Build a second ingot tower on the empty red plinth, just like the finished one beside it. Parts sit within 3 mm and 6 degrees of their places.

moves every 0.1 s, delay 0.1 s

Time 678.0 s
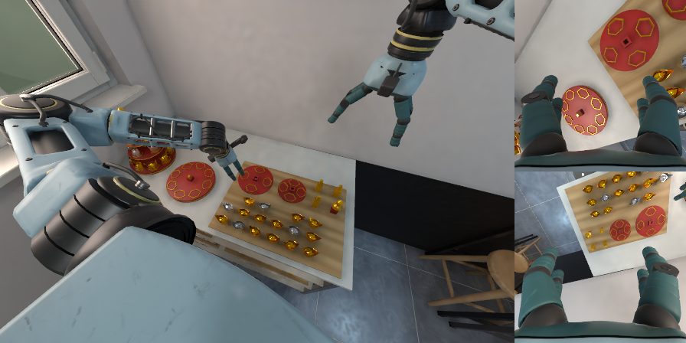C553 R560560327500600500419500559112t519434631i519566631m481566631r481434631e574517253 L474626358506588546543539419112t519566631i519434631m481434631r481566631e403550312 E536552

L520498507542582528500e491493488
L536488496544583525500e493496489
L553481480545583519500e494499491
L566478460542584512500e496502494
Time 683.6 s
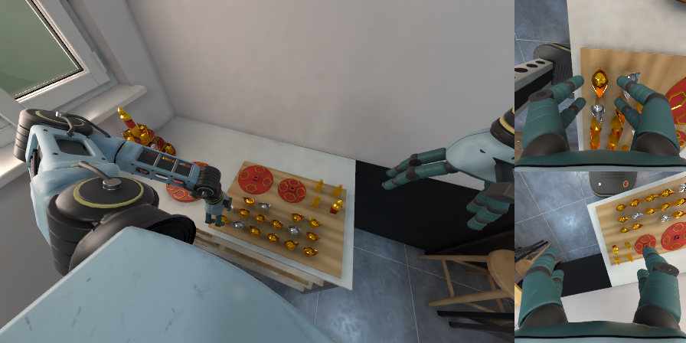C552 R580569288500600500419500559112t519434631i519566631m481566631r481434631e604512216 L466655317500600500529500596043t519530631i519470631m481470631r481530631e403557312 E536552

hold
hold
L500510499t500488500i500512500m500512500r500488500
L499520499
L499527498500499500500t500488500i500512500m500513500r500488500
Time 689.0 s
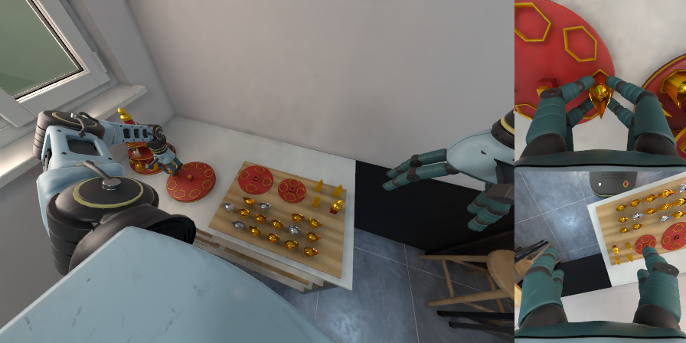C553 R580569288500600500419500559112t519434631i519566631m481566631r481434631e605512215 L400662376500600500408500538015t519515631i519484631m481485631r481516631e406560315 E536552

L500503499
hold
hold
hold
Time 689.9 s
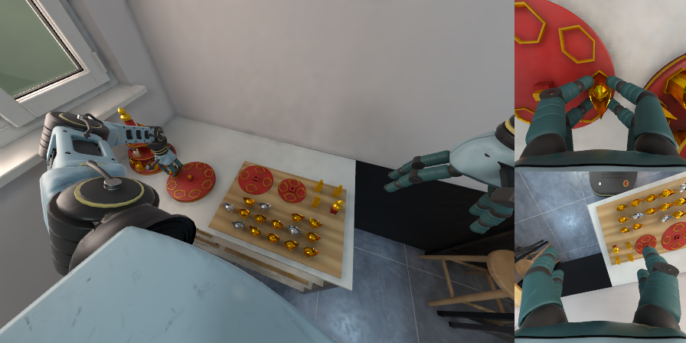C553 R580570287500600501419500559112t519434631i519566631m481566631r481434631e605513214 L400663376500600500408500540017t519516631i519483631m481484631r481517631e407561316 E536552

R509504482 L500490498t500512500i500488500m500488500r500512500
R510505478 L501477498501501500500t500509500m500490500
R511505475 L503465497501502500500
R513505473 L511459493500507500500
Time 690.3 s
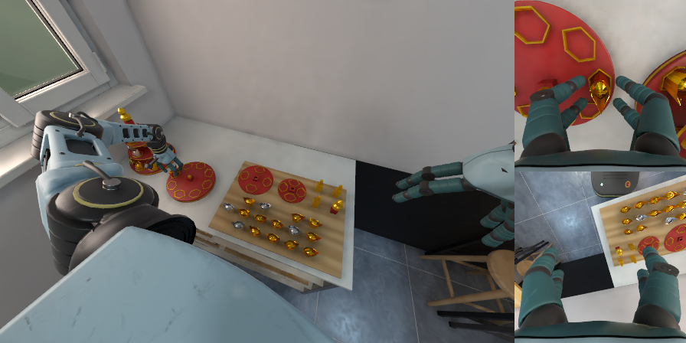C553 R583571281500600501419499559112t519434631i519566631m481566631r481434631e607514208 L400659376500600500409500541041t519529631i519471631m481472631r481528631e406559314 E536552

R514506471e507508473 L521460486500513500500
R515507469e507510471 L535469478500519500500e482485476
R516508467e507513469 L545479472500522500500
R517508466e507516467 L552491468499524499500
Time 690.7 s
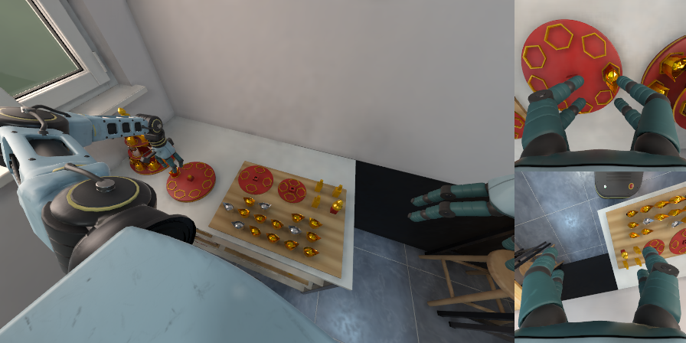C552 R588573271500600501419499559112t519434631i519566631m481566631r481434631e611518197 L410647371499600501417499556043t519530631i519470631m481470631r481530631e398552306 E536552

R518508465 L555500466499525499500
R518508464 L557504465499525499500
R518508464 L558504465499525499500
R518509463 L558502464499525499500
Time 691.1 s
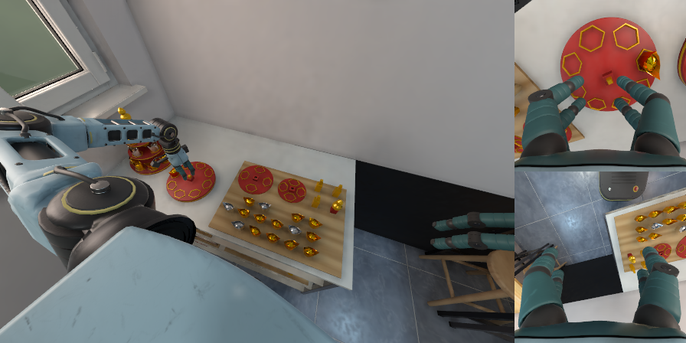C552 R593576262500600501419499559112t519434631i519566631m481566631r481434631e612523188 L425647361499600500433499574043t519530631i519470631m481470631r481530631e396551303 E536552

R518509463 L557501464499525499500
R518509463 L557501464500525500500
R517508464 L556501465500525500500
R517508465 L556500465500525500500
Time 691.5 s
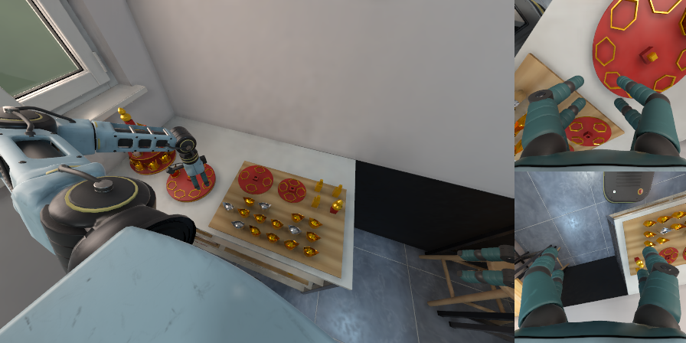C552 R599579250500600501419499559112t519434631i519566631m481566631r481434631e613533176 L443648350499600500457499590043t519530631i519470631m481470631r481530631e397551305 E536552

R516508466 L556500465499525499500
R516508467 L556500465499525499500
R515507469 L557500465499524499500
R514507471 L556501465500524499500
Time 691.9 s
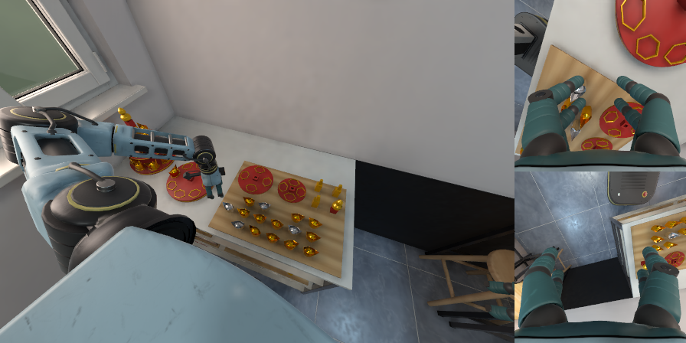C552 R604581239500600502419499559112t519434631i519566631m481566631r481434631e611546166 L462648339499600500484500599043t519530631i519470631m481470631r481530631e401554311 E536552

R513506473 L555503465500524500500
R512505475 L552507468500523500500e533522528
R510505478e489517487 L547510471500521499500e535521526
R509504481 L535514478500517499500e530517520
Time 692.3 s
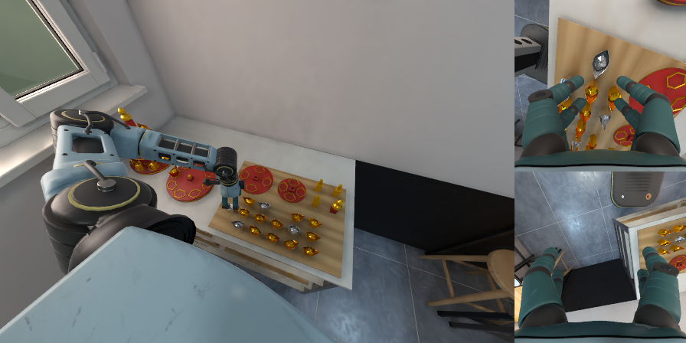C552 R609583231500600501419499559112t519434631i519566631m481566631r481434631e607556160 L479649328499600500510500599043t519530631i519470631m481470631r481530631e410561319 E536552

R507503484 L522516485500512499500
R505502488 L511514492500507500500
R502501492 L504510496
L501506499
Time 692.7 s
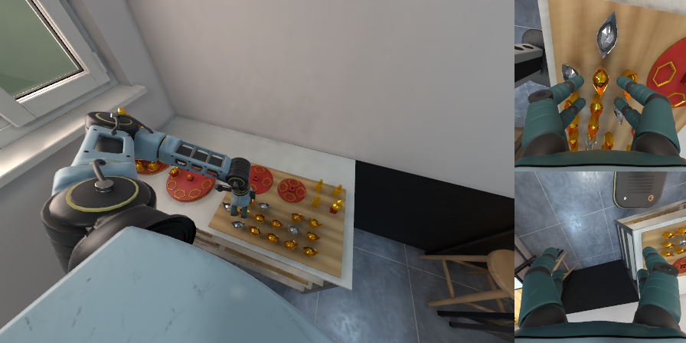C552 R611585226500600501419499559112t519434631i519566631m481566631r481434631e604561157 L487654324499600500523500597043t519530631i519470631m481470631r481530631e418566325 E536552

hold
hold
L499500499
hold
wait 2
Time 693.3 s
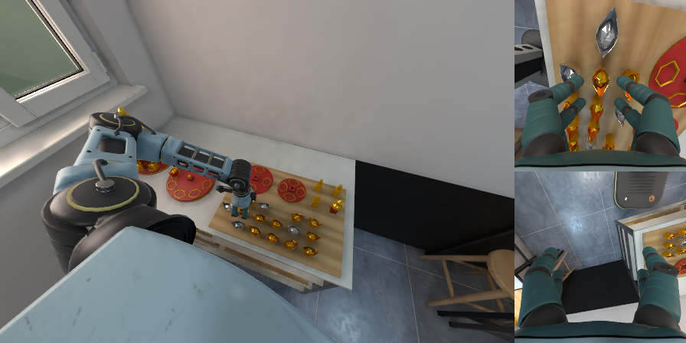C552 R611585226500600501419500559112t519434631i519566631m481566631r481434631e604561156 L487655324499600500524500597043t519530631i519470631m481470631r481530631e419567325 E536552

hold
L499500500
R499500500
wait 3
R499499499 L498510500t500489500i500511500m500511500r500489500
L498521501
L497527501t500488500i500511500m500512500r500489500
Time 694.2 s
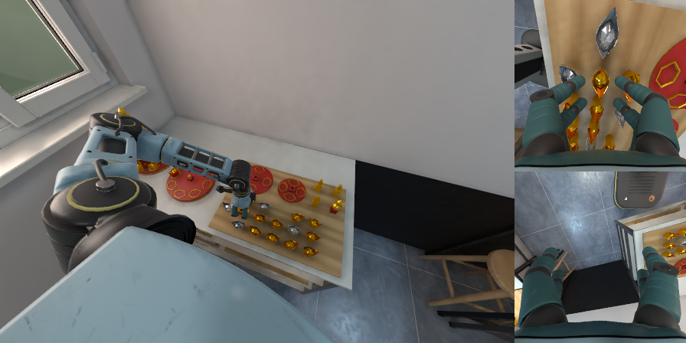C552 R611585226500600501419500559112t519434631i519566631m481566631r481434631e604561156 L487657324499600500524500597033t519524631i519475631m481475631r481525631e419567325 E536552

L498526501500500499500t500499500i500503500m500503500r500497500
L498519500t500499500i500502500m500502500r500498500
L499513500t500499500i500501500m500501500r500499500
Lt500497500i500502500m500503500r500498500
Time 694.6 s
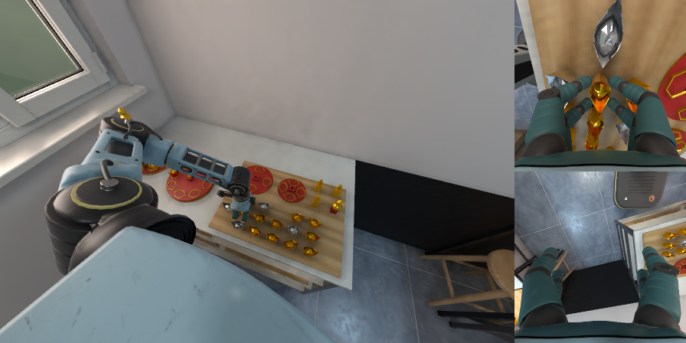C552 R611585226500600501419500559112t519434631i519566631m481566631r481434631e604561156 L486665324500600500524500597021t519519631i519481631m481481631r481519631e421570325 E536552

hold
Lt500499500
Lt500499500i500502500m500502500r500498500
hold
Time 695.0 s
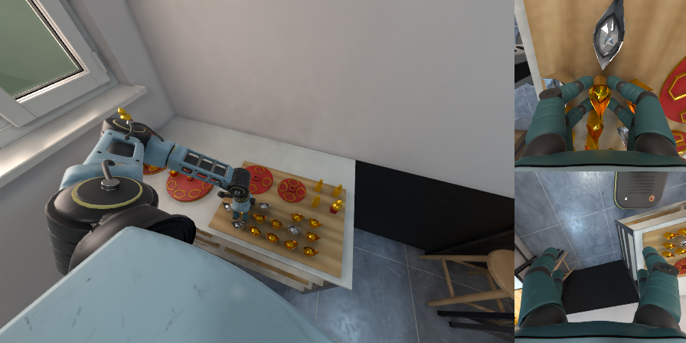C552 R611585226500600501419500559112t519434631i519566631m481566631r481434631e604561156 L487666324500600500524500597017t519516631i519483631m481484631r481517631e421571325 E536552

Lt500498499m500502499
Li500502499m500502499r500498499
L499498500
L499491500t500499500
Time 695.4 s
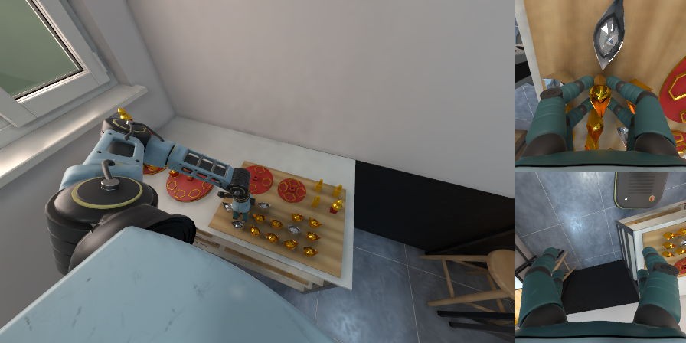C552 R611585226500600501419500559112t519434631i519566631m481566631r481434631e604561156 L487666324500600500524500597015t519515630i519484631m481485630r481516630e421571325 E536552

L499481499r500499500
L499468499500501500500
L498458500
L489456503500505500500
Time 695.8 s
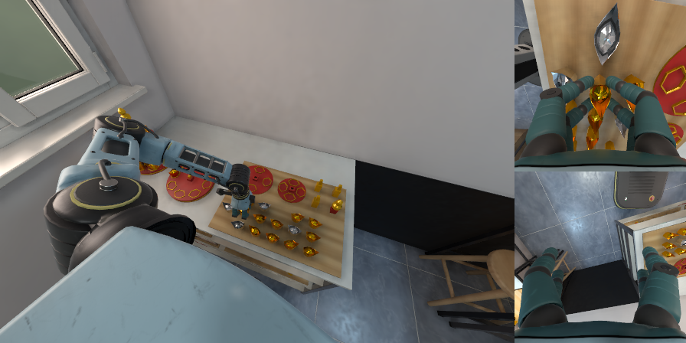C552 R611585226500600501419500559112t519434631i519566631m481566631r481434631e604561156 L486659324500600500524500597015t519515631i519484630m481485630r481516631e419569325 E536552

L479459508500508500500
L463469514499513501500
L450478520499516501500
L440489523499518501500
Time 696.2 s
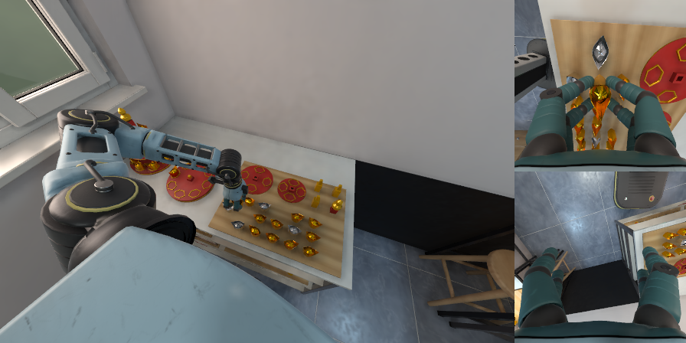C552 R611585226500600501419500559112t519434631i519566631m481566631r481434631e604561156 L479647327500600500533500594015t519515631i519484630m481485630r481516631e411562321 E536552

L437498525500518500500
L435503525500518500500m500501500
L435506526501518500500i500501500e476483469
L434506526501519500500
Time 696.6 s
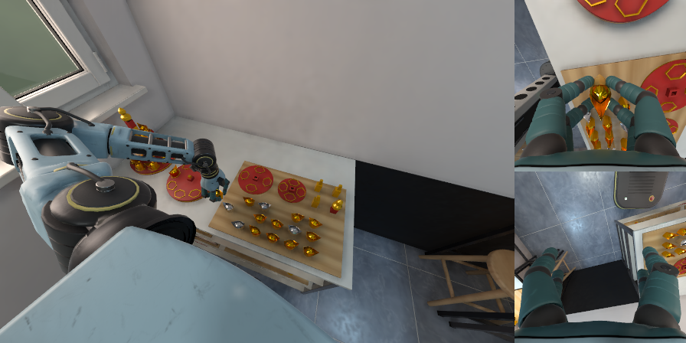C552 R611585226500600501419500559112t519434631i519566631m481566631r481434631e604561156 L459646336500600499552500586015t519515631i519484630m481485630r481516631e400553310 E536552

L435507526501519500500
L434507525500519501500i500502500
L434507525500519501500
L435507525501519501500
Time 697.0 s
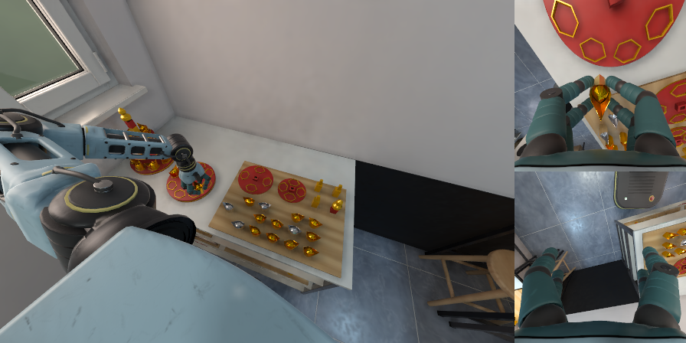C552 R611585226500600501419500559112t519434631i519566631m481566631r481434631e604561156 L438649344500600499568500573015t519515631i519484631m481485631r481516631e395549301 E536552

L435507526501519501500
L435508525501518501500e498503497
L437510525501518501500
L443513522501517500500
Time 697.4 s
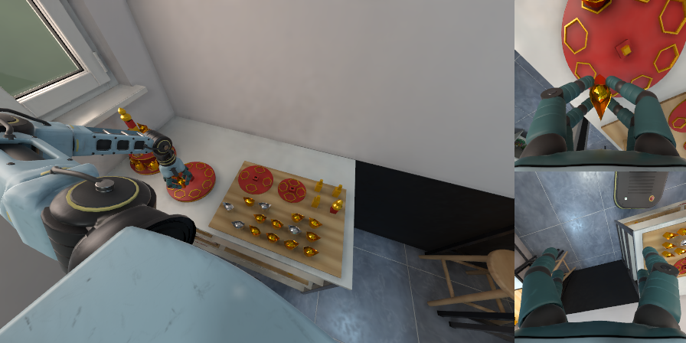C552 R611585226500600501419500559112t519434631i519566631m481566631r481434631e604561156 L417651353500600499582500557014t519515631i519484631m481485631r481516631e394548299 E536552

L451515519501515500500
L464517514501512501500
L478517509501508501500
R500500499 L489515504
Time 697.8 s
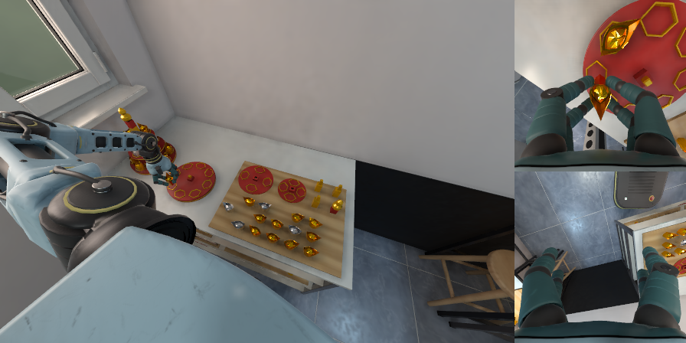C552 R611585226500600501419500559112t519434631i519566631m481566631r481434631e604561156 L403657359501600500590500543014t519515631i519484631m481485631r481516631e395551302 E536552

L496510500
L499505499
hold
hold
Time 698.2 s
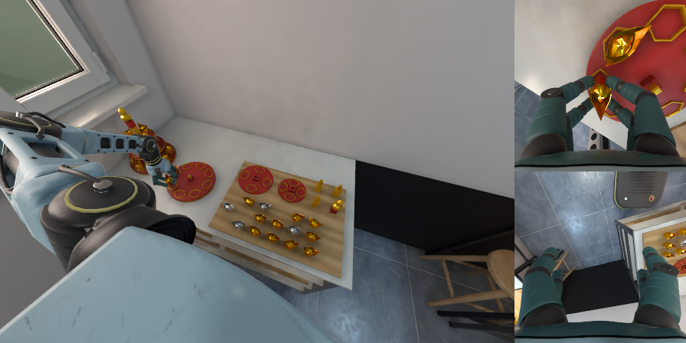C552 R611585226500600501419500559112t519434631i519566631m481566631r481434631e604561156 L401660360500600500591500541014t519515631i519484631m481485631r481516631e397552304 E536552

L500500499
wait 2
L500504499500501500500
L500508499500502500500
L500509499
